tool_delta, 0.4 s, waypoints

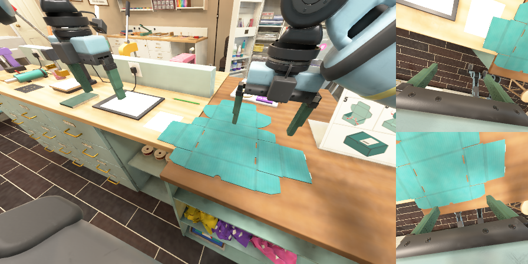R 147 187 239, 0 100 0, 94 0 -35, 110. L -257 154 341, 0 100 0, 94 0 -35, 110. Base. Head 20 42. Camera 1220, 0 67 75, 100 0 0

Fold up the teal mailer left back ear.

R499501499500500500500 L499501499500500500500 B514520504
